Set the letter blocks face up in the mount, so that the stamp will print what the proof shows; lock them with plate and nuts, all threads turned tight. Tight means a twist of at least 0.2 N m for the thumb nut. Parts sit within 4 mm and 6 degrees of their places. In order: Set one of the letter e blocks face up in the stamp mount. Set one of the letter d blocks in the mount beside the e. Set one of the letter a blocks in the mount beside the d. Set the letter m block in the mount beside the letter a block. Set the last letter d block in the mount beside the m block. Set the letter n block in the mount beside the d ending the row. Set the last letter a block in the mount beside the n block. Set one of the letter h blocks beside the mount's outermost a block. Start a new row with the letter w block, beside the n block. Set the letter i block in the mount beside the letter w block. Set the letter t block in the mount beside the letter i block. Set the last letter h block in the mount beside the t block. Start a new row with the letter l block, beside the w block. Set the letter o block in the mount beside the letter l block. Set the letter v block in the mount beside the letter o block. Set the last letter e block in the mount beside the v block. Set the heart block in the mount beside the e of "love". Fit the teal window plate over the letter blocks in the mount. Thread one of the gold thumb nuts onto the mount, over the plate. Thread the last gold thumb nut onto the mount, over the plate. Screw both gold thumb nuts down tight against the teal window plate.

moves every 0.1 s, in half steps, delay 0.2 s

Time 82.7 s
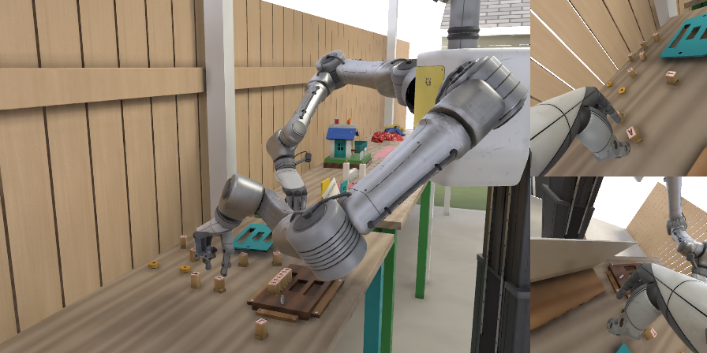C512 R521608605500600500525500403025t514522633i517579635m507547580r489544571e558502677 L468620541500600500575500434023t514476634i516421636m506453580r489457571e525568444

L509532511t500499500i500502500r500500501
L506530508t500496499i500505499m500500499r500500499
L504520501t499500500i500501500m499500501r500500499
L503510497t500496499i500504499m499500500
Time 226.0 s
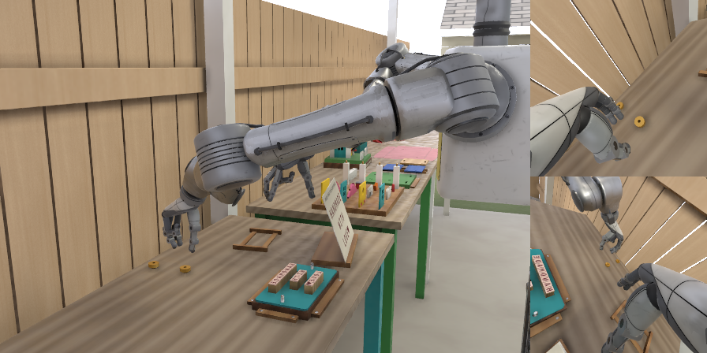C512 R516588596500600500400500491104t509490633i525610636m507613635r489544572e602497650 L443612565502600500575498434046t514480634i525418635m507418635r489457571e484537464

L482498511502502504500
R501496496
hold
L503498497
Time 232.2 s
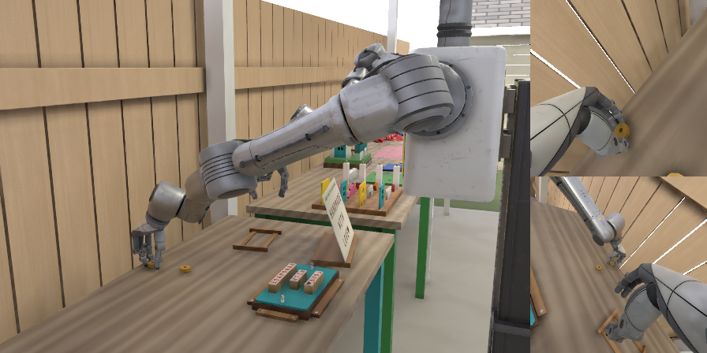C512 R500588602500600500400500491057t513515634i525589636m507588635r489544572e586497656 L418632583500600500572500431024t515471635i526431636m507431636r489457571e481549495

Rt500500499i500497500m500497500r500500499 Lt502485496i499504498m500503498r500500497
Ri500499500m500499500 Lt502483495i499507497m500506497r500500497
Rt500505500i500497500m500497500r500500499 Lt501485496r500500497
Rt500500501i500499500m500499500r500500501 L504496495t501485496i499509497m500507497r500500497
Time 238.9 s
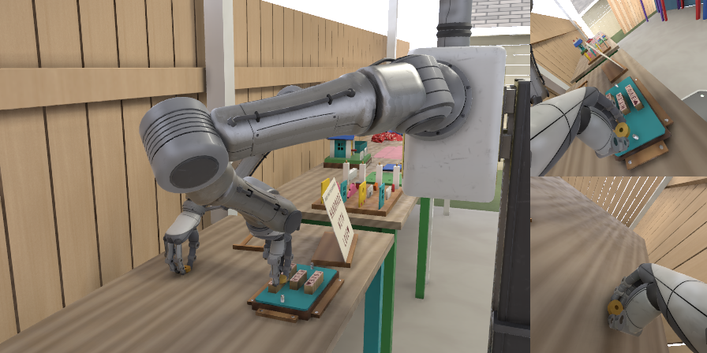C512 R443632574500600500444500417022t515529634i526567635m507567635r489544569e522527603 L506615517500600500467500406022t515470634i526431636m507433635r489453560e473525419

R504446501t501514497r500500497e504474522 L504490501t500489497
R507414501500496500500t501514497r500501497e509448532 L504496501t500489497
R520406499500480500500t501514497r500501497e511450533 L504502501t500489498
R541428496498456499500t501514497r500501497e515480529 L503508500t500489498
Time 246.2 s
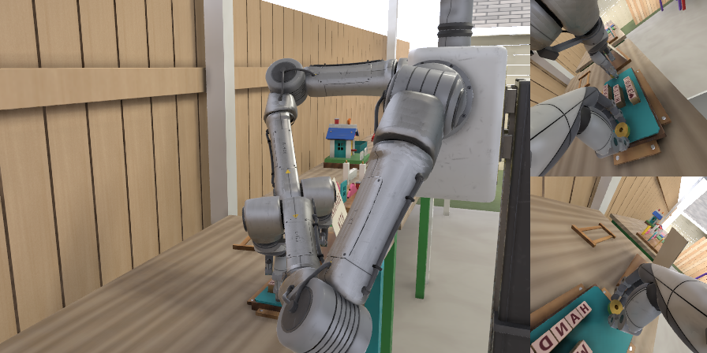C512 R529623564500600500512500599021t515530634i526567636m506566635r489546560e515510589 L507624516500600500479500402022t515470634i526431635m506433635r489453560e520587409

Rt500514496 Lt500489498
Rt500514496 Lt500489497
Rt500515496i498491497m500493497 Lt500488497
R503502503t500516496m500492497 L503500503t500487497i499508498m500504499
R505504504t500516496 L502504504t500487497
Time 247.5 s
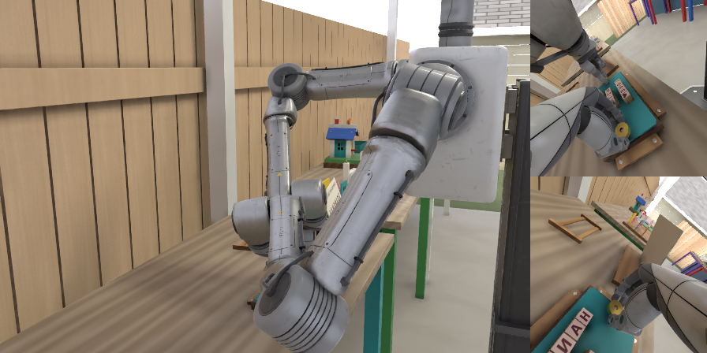C512 R529625564500600500540500591021t515529634i525567635m507566635r489546560e517514595 L507625517499600500452500412020t515470634i526433635m506435634r489453560e509581412

R506498502500626500500t500518495 L503498505498626499500t500483495i498511497
R504498501499626502500t500518496i499493498 L505498504498626499500t500483495
R503498503497624500500t500518496e574522597 L505498504498626499500t499484495
R503498503497622500500t500519495 L505498504499622502500t499484495i498513496e448450620
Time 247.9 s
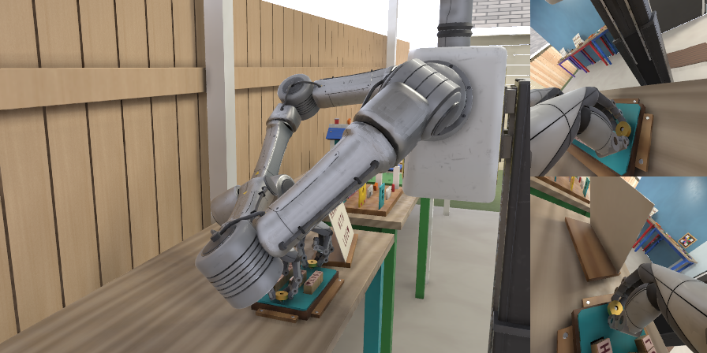C512 R529625564500600501596500529021t515528634i525566635m507565635r489546560e526521613 L507625517499600501402499480019t515468634i526431636m506435634r489453560e488570430

R502498504498600499500t500519495 L502498504499600502500t499485496e450434602
R503498505498572499500t500518495 L502498504499572502500t499485496e458432581
R505498504499540502500t500518495 L500498503498542499500t499486496i498513496
R505498504499516502500t500518495 Lt499487496i498514496
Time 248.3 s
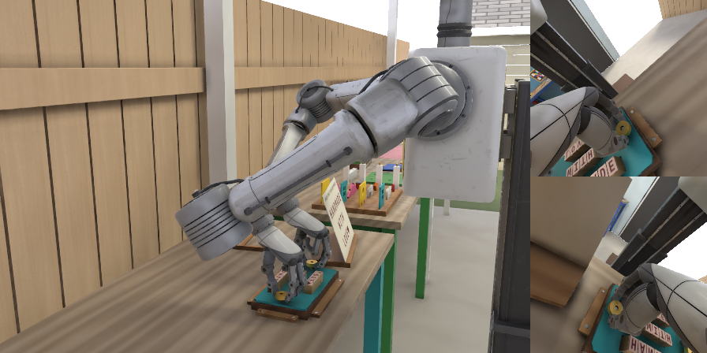C512 R529625564500600500583500445021t515529634i525566635m507566635r489546560e542525633 L508625517500600501422500563019t516466634i526429636m507434634r489453560e476557455

Rt500517495 Lt499487496i498515495m500505498
Rt499517495 L499498502500500503500t498487496
Rt499517495 Lt498487496
Rt499517495 L499498504t498487496
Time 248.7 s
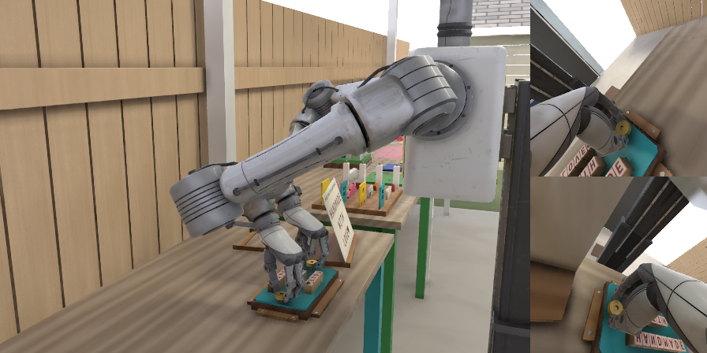C512 R529625564500600500576500435021t515529634i525567636m507566635r489546560e544525635 L508625517501600500430501572019t516466634i527429636m507434635r489453560e475555457

Rt499514496i499493498m500494497 Lt499489497i497512497m500504499
Rt500505499i500498499m500498499 Lt499496499i499505499m500502500
Rt500499500i500501500m500501500 Lt500501500i501500500m500500499
Li501500500m500500499
R505500504i500501500 Lt500501500m500500499
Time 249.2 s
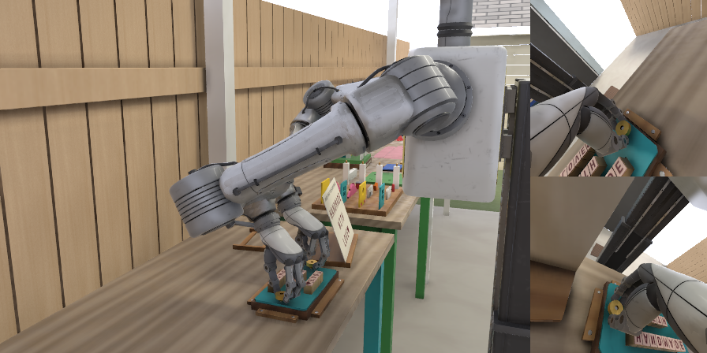C512 R529625564500600500576500435023t515528634i526568636m507567635r489546560e545525635 L508625517500600500430500572021t516467634i527428636m507432635r489453560e475555457

Rt500499500m500500499 Lt500502500i499500500m500499500
Rt500498500i500503500m500502500 Lt499503500i499499499m500498500
Rt499494500i500507500m500508500r500499503 Lt499506500i499496499m500493500r500501503
Ri500508500m500510500r500498506 Lt499507500i498495499m500491500r500502506
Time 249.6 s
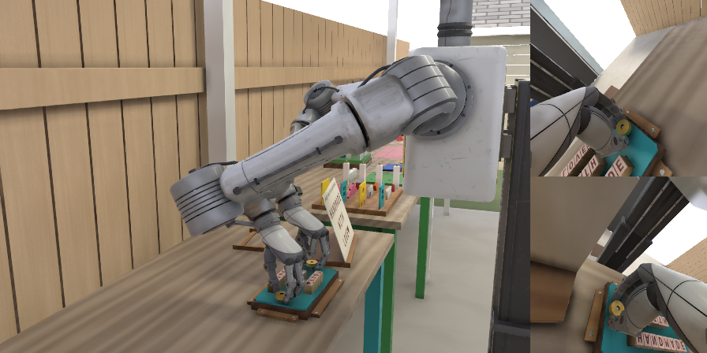C512 R529625564500600500576500435026t515527634i526569636m507569635r489546560e545525635 L508625518500600500430500572024t515468634i528425636m507430635r489453560e475555458

Rt500498500i500506500m500507500r500497507 Li498496499r500503507
Rt500501500m500502500r500498507 Li499500500m500498500r500502506
Rm500499500 Lr500501504
R501496498500498500500r500500503 L503498497500498500500r500500503
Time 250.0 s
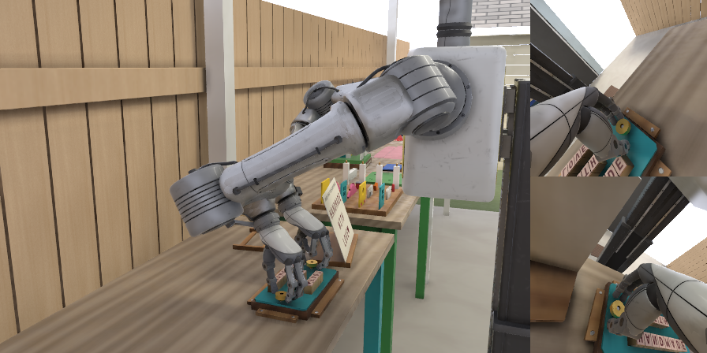C512 R529625565500600500576500435039t514523634i525577636m507579635r489543568e545525635 L508625518500600500430500572038t514475634i525420635m507422635r489456568e475555458

R501490498500480500500t500501500 L501490496500480500500i500501500
R500482497500458500500 L501482493500456500500
R498482493502424501500r500500501 L499482489500422500500e501496426
R497486492502394501500 L501486487501396498500
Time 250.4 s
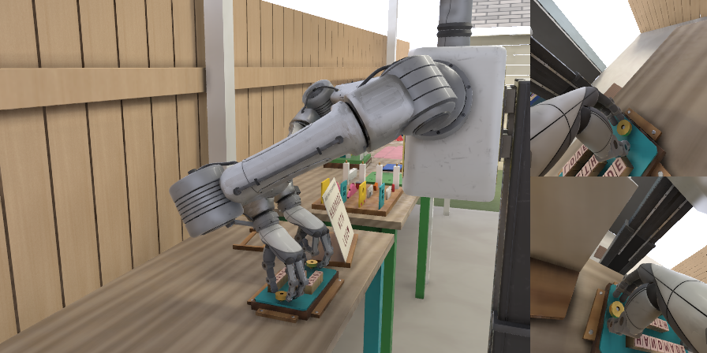C512 R529624565500600499582500442038t514524634i525578636m507578635r489543571e544525634 L508624518500600500424500565037t514476634i525422635m507422635r489456571e475555456

R498492493503380500500 L501492490503380500500
R498496496503376500500 L501496493503376500500
R503498500503376500500e433468398 L503500497501376498500
R504498501503376500500 L503500500501376498500
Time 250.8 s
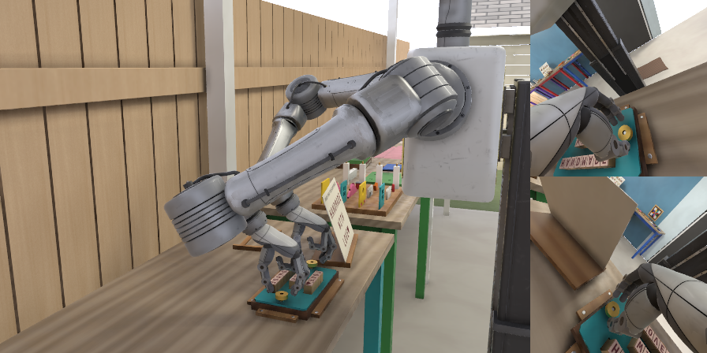C512 R529622564500600499599500512038t514524634i525578636m507578635r489543571e531521620 L507622516499600500400499496037t514476634i525422635m507422635r489456571e477556437

R504504501503376500500 L503504500502376501500
R502508501502378501500 L503508500502380501500e605570411
R502512501502400501500 L504512501504400501500
R503512500502428501500 L503514503503426503500
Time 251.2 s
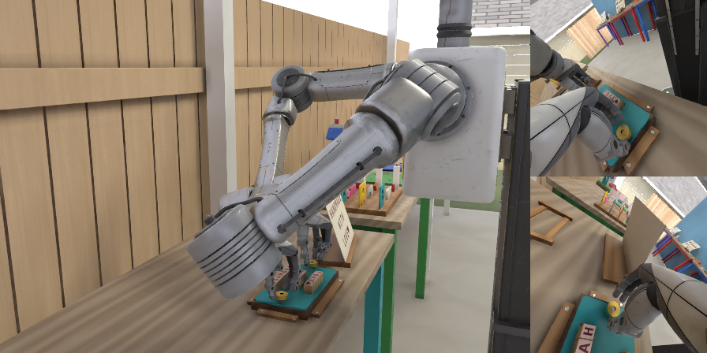C512 R529622564500600499554501584038t514524634i525578636m507578635r489543571e519514601 L507623516500600499439499421037t514476634i525422635m507422635r489456571e489561414

R503510500500460500500 L502510504502460501500
R500504503
L500500503500498503500
hold
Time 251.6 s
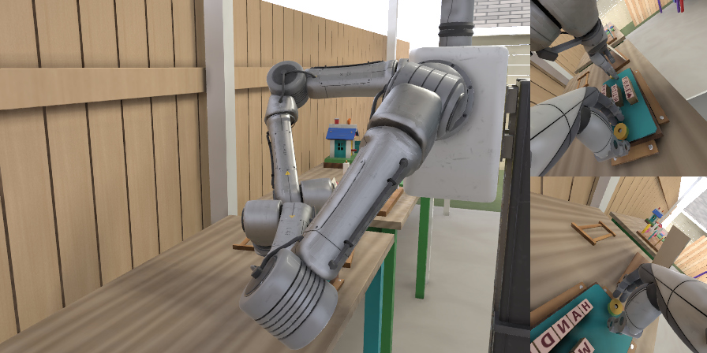C512 R529625564500600499512501599038t514524634i525578636m507578635r489543571e515512590 L508625516501600500479500402037t514476634i525422635m507422635r489456571e507575405

R504498498502500501500
hold
hold
Rt500501500i500498500m500499500 Li500501500
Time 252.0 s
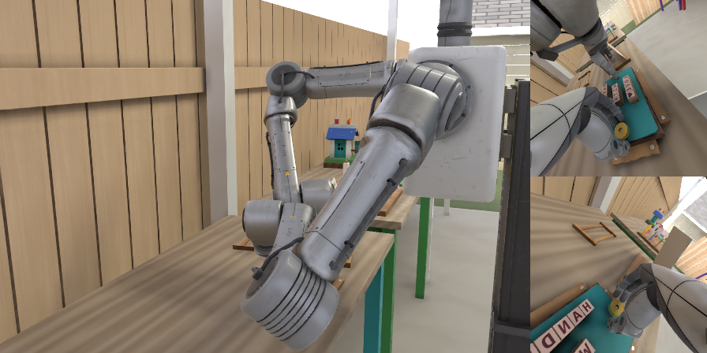C512 R528625564500600500512500599038t514524634i525578636m507578635r489543571e515512590 L507625516500600500480500402037t514476634i525422635m507422635r489456571e508575405

Rt501505500i500494500m500495500 Lt501496500i500505500m500504500
hold
Rt501504500i500494500m500495500 Li500505500m500504500
Rt501504500i500494500m500495500 Lt500497500i500505500m500504500
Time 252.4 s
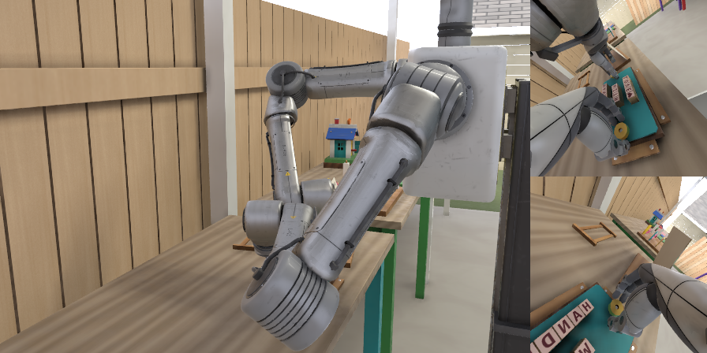C512 R528625564500600500512500599031t515527634i526574636m507575635r489543571e515512590 L507625516500600500479500402033t515474634i525425635m507424635r489456571e508575405

Ri500494500m500495500 Lt500497500i500505500m500504500
Rt500499500i500499500m500498500 Lt500497500i500501500m500504500
Rt500505499i499496499m500498499r500500499 L503498500t501497500m500504500
Rt501513497i499493498m500495498r500500497 Lt500501500m500501500
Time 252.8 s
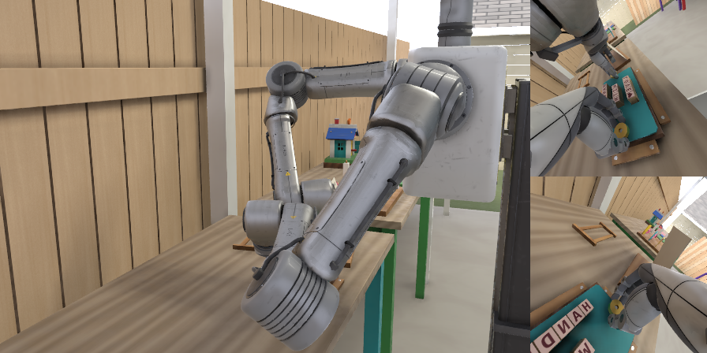C512 R529625564500600500512500599024t515529634i526569636m507570636r489543571e515512590 L507625516500600500479500402025t515470634i526429636m507430635r489456571e508575405

Rt502518495i499491497m499493497 Lt500495499i500505499m500502499
Rt501516495r500500497 Lt501489497i499508498m500504498r500500497
Rt501517495i498490497m499491497r500500497 Lt501488497m500505498
R504498501500502500500t501516496m500491497r500500497 L503498500500502500500t501489497i499508498m500506498r500500497
R504498501500520500500t501516496r500500497 L504498501500520500500t501490497r500500497
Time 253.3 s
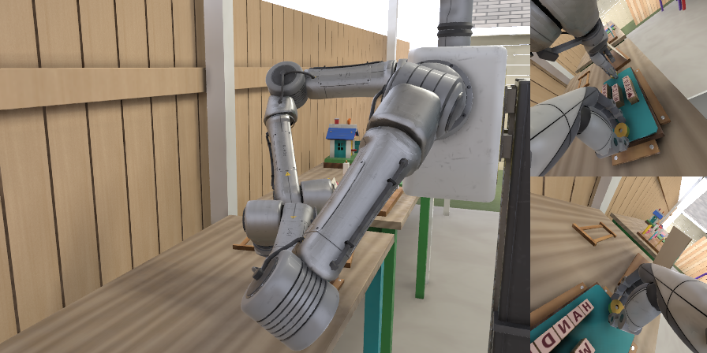C512 R528625564500600500512500599021t515531634i526568636m506570635r489543568e515512590 L507625516500600500479500402023t515469634i526430636m507430635r489456570e508575405

R504500501498544499500t501517495r500501497 L503498503500544500500t500490497r500500497
R503500503498576499500t501517495r500501497 L502498504500578500500t501489497r500500497
R506500502500604500500t501517495r500501497 L503500503500606500500t501486497r500499497e390422574
R506500502500620500500t501517495r500501498 L503498503498620499500t501484496i498508498m499505498r500499497
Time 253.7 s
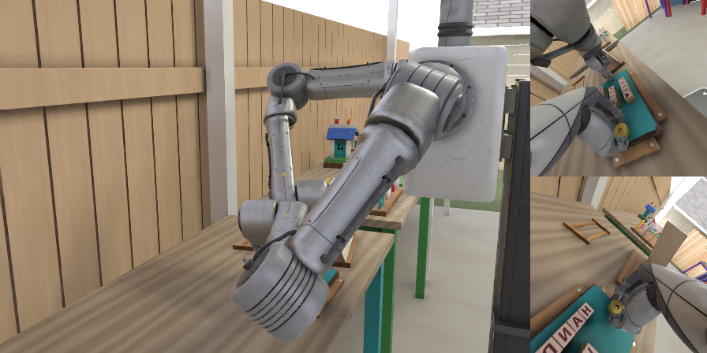C512 R529625564500600500533500595021t515531634i526568636m507569635r489544564e517514596 L508625516500600500459500409022t515469634i526431635m507432635r489456565e497567409

R506500500499622502500t501517495 L505498504498624499500t501484496i498509498m499506498r500499497
R506500500497622500500t501517495r500502499e554530590 L505498504498624499500t501484496r500499498
R506500500497624500500t501517495 L503498503498624499500t501484495i499510497
R504500498497624500500t501518495 L503498503498626499500t501484495r500498499
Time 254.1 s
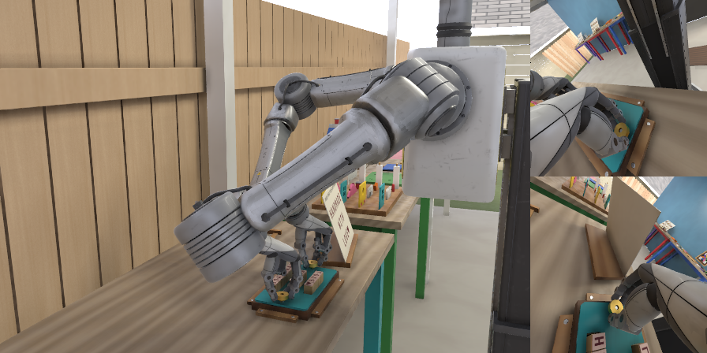C512 R529625564500600501592500539021t515531634i526567636m507569635r489545561e526521613 L508625516499600501405500469021t515469634i526431636m506432634r489455562e479556430

R504498498499620502500t501517495i499491497 L503498503499622502500t501484495
R503498500499598502500t501518495 L503498503499600502500t501484496
R503500500499570502500t501518495 L503498503499572502500t501485496
R501498498499538502500t501518495 L502498501499540502500t501485496
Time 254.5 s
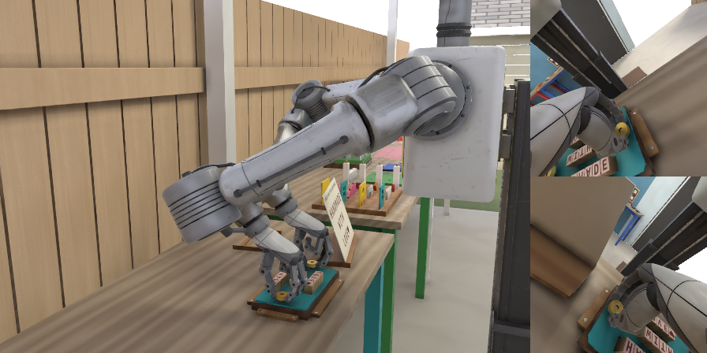C512 R529625564500600500593500463021t515531634i526567636m507569635r489547560e537525628 L508625516500600501410500544021t516468634i527431636m506432635r489453560e474553448

R501498498500516500500t501518495 L502498501500516500500t501485496
Rt501518495 Lt501485496
Rt501518495 Lt501485496
R501498498499498502500t501518495 Lt500485496i497511497
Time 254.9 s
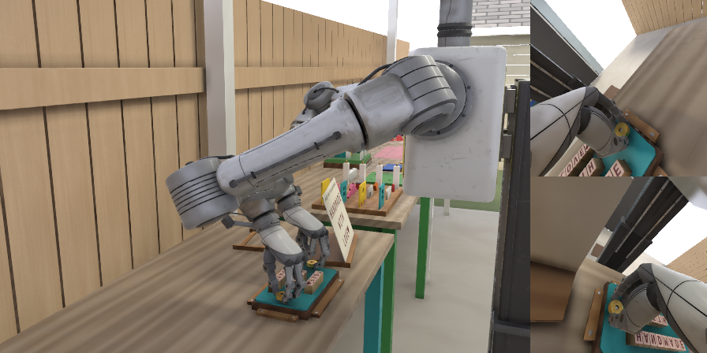C512 R529625564500600500575500434021t515531634i526567635m507569635r489547560e545526635 L508625516500600500430500571021t516468634i527431636m506432635r489453560e473552456

Rt501518495 Lt500485496
Rt500510498i499495499m500496499 Lt500492498i499506498m500503499
Rt500501500i500499500m500499500 Lt500499500i501501500m500501500
Rt500499500i500501500m500501500 Lt500501500i501500500m500499500
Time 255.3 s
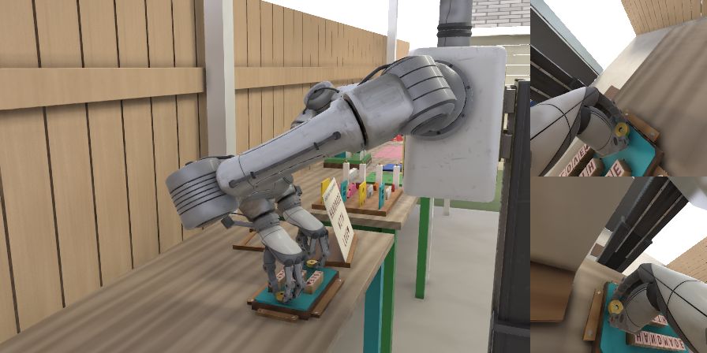C512 R529625564500600500576500435022t515530634i526568636m507569636r489547560e545526635 L508625516500600500430500571022t515468634i527429636m506431635r489453560e473552457

hold
R501500498t500500499i500501500m500501500 Lt500501500i500500499m500499500
Rt500499500m500501500 Lt500501500i499499500
Rt499496500i500504500m500504500 Lt499504500i499496500m500496500
Rt499493500i500510499m500507499r500498505 Lt499506500i499493500m500493500r500502505
Rt499495500i499508500r500497507 Li499494499r500503507
Rt500499500m500503500r500497507 Li499498499m501497500r500503507
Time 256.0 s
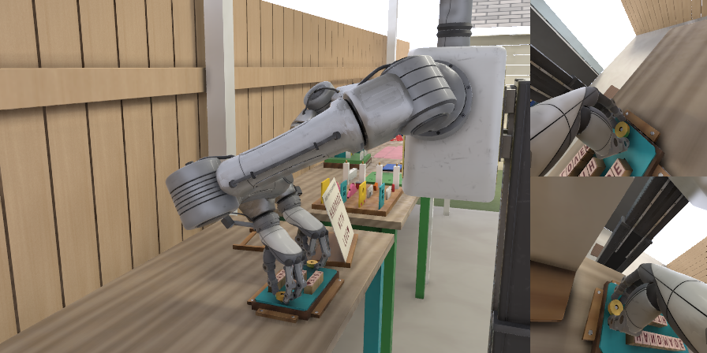C512 R529625564500600500576500435030t515526634i526571636m507573636r489546561e545526635 L508625516500600500430500571029t515472634i527425636m506428635r489453560e473552457

Rr500499505 Lm501499500r500501505
Rr500500504 Lt500501500i500501500r500500504
R503494500500490500500 L503494497500490500500
R503486500500470500500 L503486497500470500500
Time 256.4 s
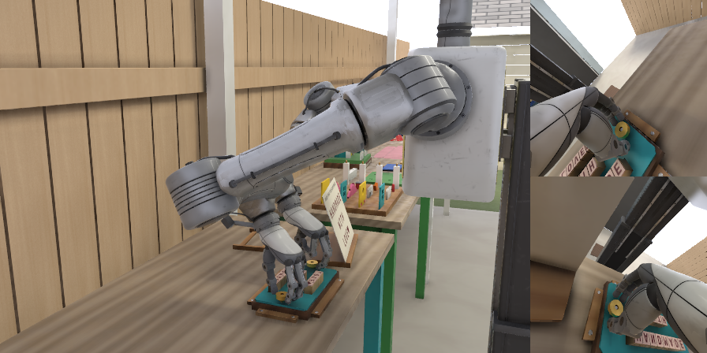C512 R529625564500600500576500435038t514524634i526578636m507578635r489543569e545526635 L508625516500600500430500571037t514475634i526422635m507423635r489456569e473552457

R500482497500440500500 L503482497500440500500
R498486496500408500500 L501486496500408500500
R500492497503386500500e418478409 L500492494500386500500
R501496496503376500500e420472403 L500496494500378500500
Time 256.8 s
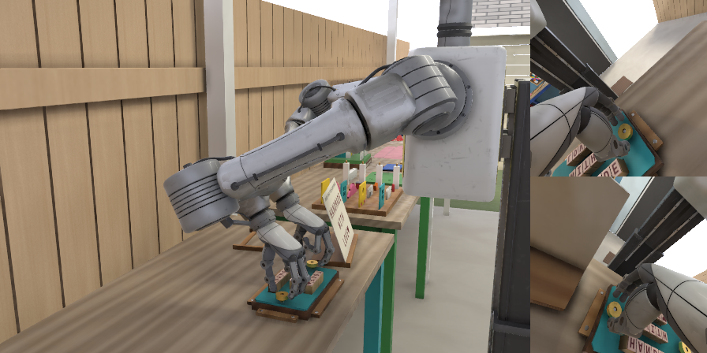C512 R529623564500600499592500460038t514524634i526578636m507578635r489543571e541524631 L508622517500600500412500548037t514476634i526422635m507423635r489456571e473552451

R503496497503374500500 L501498496503376500500
R504498498503376500500 L503500497503376500500
R504500501502376501500 L503500500503376500500
R503506503502376501500e456468408 L503506503502376501500e593562398
